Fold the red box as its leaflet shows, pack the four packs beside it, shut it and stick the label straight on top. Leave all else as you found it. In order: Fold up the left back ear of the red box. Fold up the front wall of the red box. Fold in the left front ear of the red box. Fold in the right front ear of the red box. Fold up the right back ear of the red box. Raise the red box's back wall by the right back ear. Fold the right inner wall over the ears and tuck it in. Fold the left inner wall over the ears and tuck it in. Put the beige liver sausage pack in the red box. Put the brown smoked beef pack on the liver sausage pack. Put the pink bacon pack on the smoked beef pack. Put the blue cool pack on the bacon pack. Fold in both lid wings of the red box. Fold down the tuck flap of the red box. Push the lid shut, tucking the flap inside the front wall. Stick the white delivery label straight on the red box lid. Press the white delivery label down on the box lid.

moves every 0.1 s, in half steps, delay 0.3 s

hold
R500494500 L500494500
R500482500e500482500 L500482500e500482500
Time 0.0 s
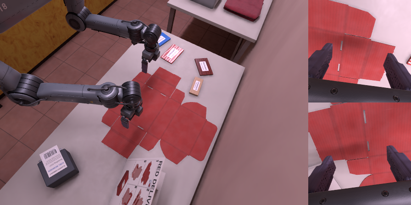C562 R491703334500600500549500587094e400649333 L510705415500600500549500587094e423656440

R500472500e500468500 L500472500e500468500
R502472500e500468500 L502472500e500468500
R500486500e500482500 L500486500e500482500
hold
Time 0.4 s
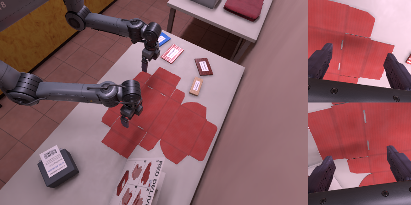C562 R491699334500600500549500587094e400646333 L510701415500600500549500587094e423652440

hold
hold
R500498500
hold
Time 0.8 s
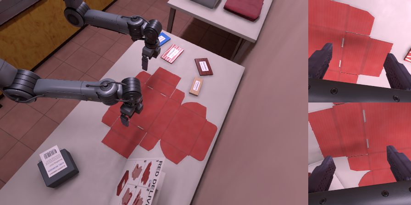C562 R491697334500600500549500587094e400644333 L510699415500600500549500587094e423650440

R490502495498482500500 L503502464496500496500
R477504488496458500500 L509504412493500489500
R465506481494444498500 L511506382491500485500
R465506479494442498500 L513506379491500483500
R467506483494442500500 L513506379491500483500
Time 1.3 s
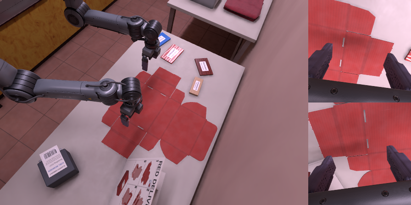C562 R489697334500600499540501592094e398645332 L510699409502600498549500587094e424650440

R469504484496442500500 L513506379491500483500
R469504482496442500500 L508502414493500487500
R467506483494442500500 L503500464
R467506485494442498500
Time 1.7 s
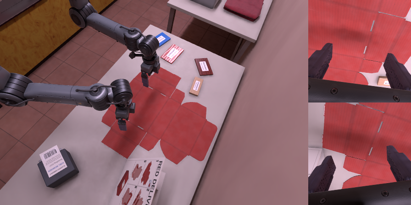C562 R482698330503600495497505600094e390647330 L513701383514599492549500587094e433650439

R467506485494442498500
R467506483494442500500
R467506483494442500500
R469506484496442500500
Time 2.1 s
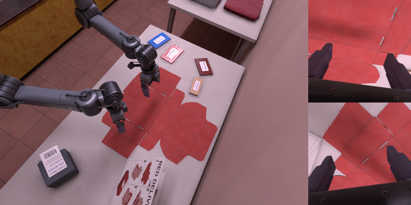C562 R475700326507600493454509588094e382649329 L514701375518598490549500587094e434650439

R469506484496444500500
R477504490496460500500
hold
R500500500500498500500
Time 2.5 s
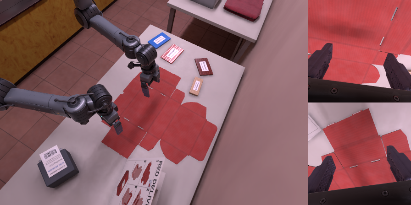C562 R468701323511599493420513559094e376649328 L514701375518598490549500587094e434650439

hold
hold
B503504500
B510514499
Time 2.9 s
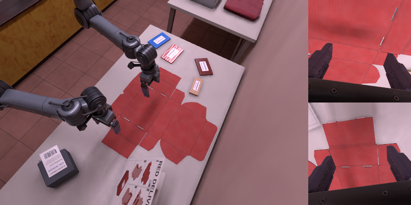C562 R466701322512599493413514548094e375650328 L514701375518598490549500587094e434650439

B518526497
B525536496
B530543495
B533547495
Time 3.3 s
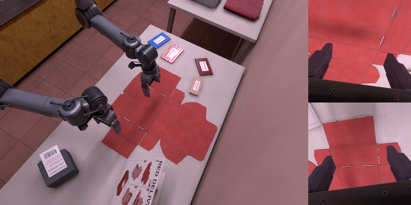C562 R469701323512599493414514548094e381650331 L517701376518598490549500587094e441650442

B533548495
B531544496
B526537496
B519527497
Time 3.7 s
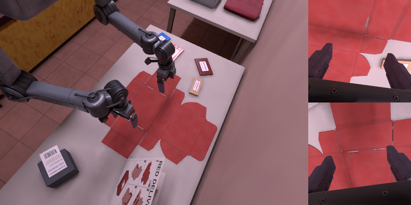C562 R490701333512599493414514550094e402650341 L539701385518598490550500586094e464650452

B511516498
hold
hold
hold
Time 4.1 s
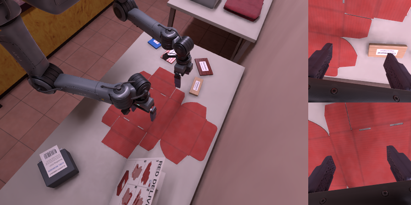C562 R506701340512599493415514551094e415650348 L556701392518598490551500586094e478650458

hold
hold
L500500500
hold
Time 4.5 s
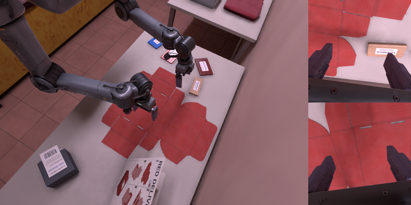C562 R506701339512599493415514551094e415650348 L555701391518598489551500586094e478650457

hold
R504542498504500506500 L500540498503500510487
R508584495507500513500 L500582496506500521474
R511596489507500515500 L501594490506500525500
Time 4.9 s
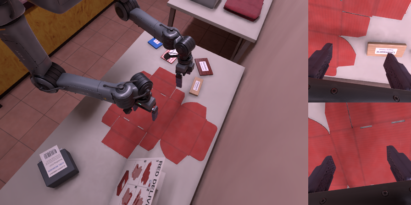C562 R506701340512599493415514551094e415650348 L555701391518598489551500586094e478650458

R510594495509500513500 L501590492504500522476
R506586498507500509500 L498586498503500516500
R502574498 L498576500503500510500
R498556500 L498558500
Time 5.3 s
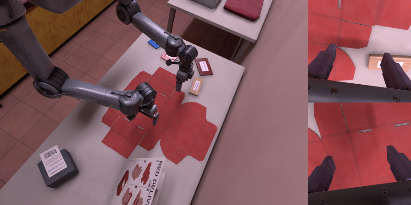C562 R508718338503600497414504551094e423648339 L556718390503600493551504586067e483648446

R494538502500500500500 L500538500
R494528504 L500520502
R494522504
R494522506
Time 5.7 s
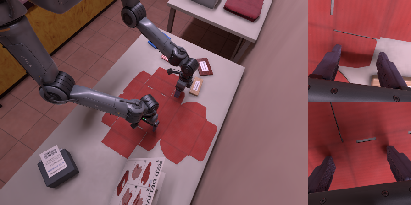C562 R508733338500600500414500551094e428646334 L555733390497600495551506586065e488647442

hold
hold
L496502494
L493504487
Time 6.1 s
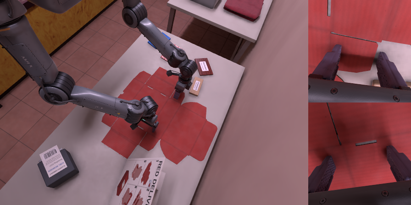C562 R508734338500600500414500551094e428646334 L555734390497600496551505586065e488647442

L491502481
L488502479
R494522506 L491494487
L491486489
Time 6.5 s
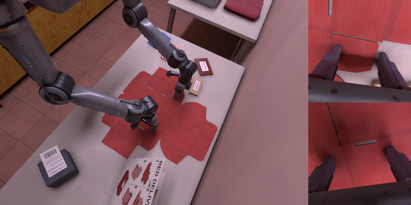C562 R508734338500600500414500551094e427646334 L555734389498600496550504586067e489647442

L489474487
L487466483
L486462479
L482460473
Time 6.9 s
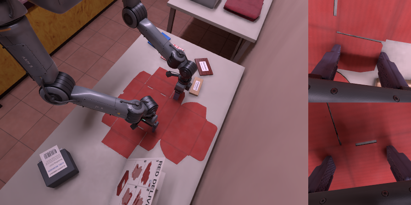C562 R508734338500600500414500551094e427646334 L554732388498600496551504586068e488647442

L477462464
L473464460496502502487
L469470456
L469480454494502504473
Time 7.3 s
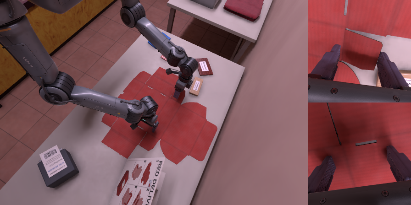C562 R508734338500600499414500551094e427646334 L553723385498600497551503586068e486647443

L468490451
L466504447494502504467
L464524447
L471540456496500502495
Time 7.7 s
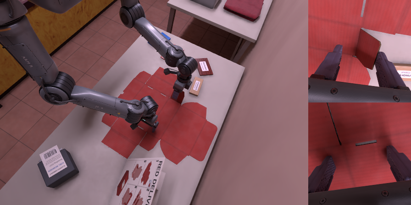C562 R508734338500600499414500551094e427646334 L548715377498600497551503586046e485647441

L478554468
L485562481
L486548477
L487540483
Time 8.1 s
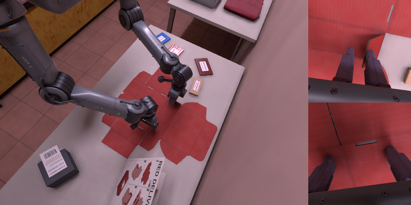C562 R508734338500600500414500551094e427646334 L542721366497600496551505586025e485646435

L493530491
L494522496
L498514500
hold
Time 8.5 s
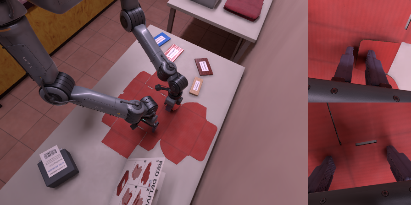C562 R508734338500600500414500551094e427646334 L539730362497600495551506586025e487644431

hold
L499462514
L498424526500502500500
L491414533500506500500
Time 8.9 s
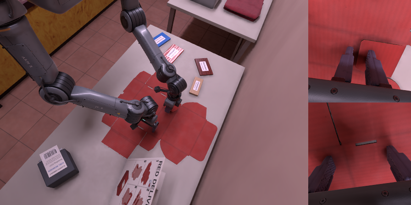C562 R508734338500600500414500551094e427646334 L539732362497600495551506586025e487644430

L483426533500512500511
L465456534500528498500
L445486534502544498522
L431506537502554496500
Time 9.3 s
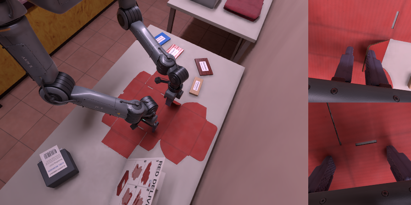C562 R508734338500600500414500551094e427646334 L537715367497600495555506584025e481647439

L427516537502560496523
L423520534502564496500
L423520532502564496511
L423520534502562496500
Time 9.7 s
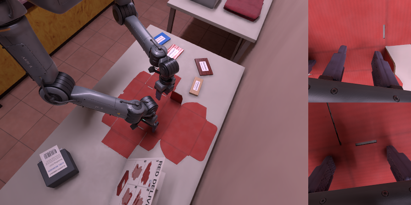C562 R508734338500600500414500551094e428646334 L524715375499600497582503556057e474650452

L425520534500562496511
L425520534500562496500
L425522533502562496511
L425522533502562496500
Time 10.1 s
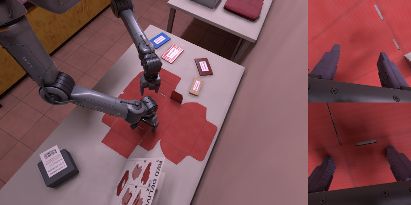C562 R508734338500600500414500551094e428646334 L507719381501600498599499511080e471650465

L429524531502558498503
L448536524500544498500
L469548516500528500500
L485548509500512500500
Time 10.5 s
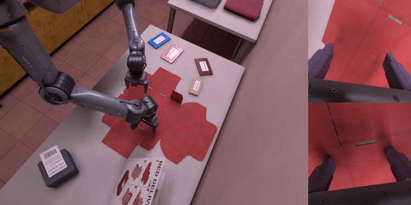C562 R508734338500600500414500551094e427646334 L490724388504600498594496465094e476648476

L494540502500502500500
L500522502
hold
hold
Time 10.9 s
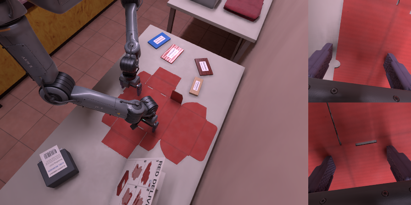C562 R508734338500600500414500551094e427646334 L486734390504600498588495453094e482648476

L508504499
L512504495
L517502493
L521502492496498498500
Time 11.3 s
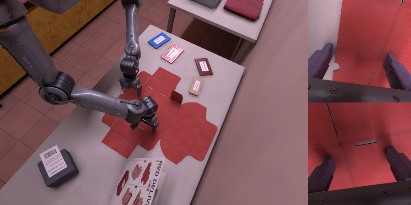C562 R508734338500600500414500551094e428646334 L486734390503600498588496453094e481648475

L512500495486500505500
L512498495473500512500
L510496495467502516500
L511496493467504516500
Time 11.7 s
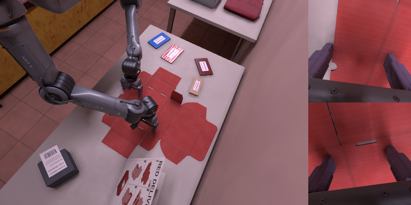C562 R508734338500600500414500552094e428646334 L487734389500600495588497453094e479648476

L509490491477512508500
L507482488488516501500
L509470489496510498500
L515462489500502496500
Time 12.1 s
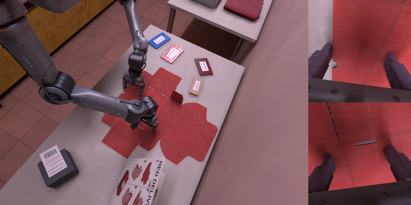C562 R508734338500600500415500552094e428646334 L488733389489596475586496449094e476647482

L521456486507500492500
L525454482511498489500
L532458478515496489500
L536464477517494489500
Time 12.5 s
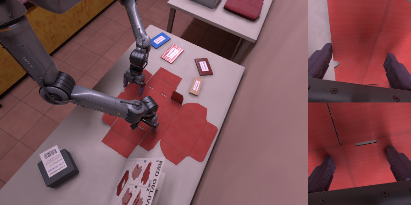C562 R508734338500600500415500553094e428646334 L489726387490597477583496444094e476647481

L540472475517492487500
L544480475517492485500
L548490474513494489500
L550500474507494492500
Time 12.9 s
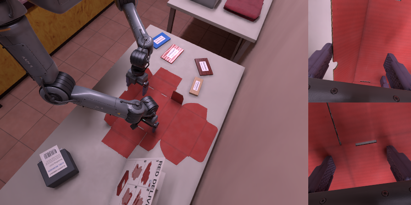C562 R508734338500600500415500553094e428646334 L495719383498600491584497446094e475649471

L550508478
L552512482
L551518484500498498500
L549524488
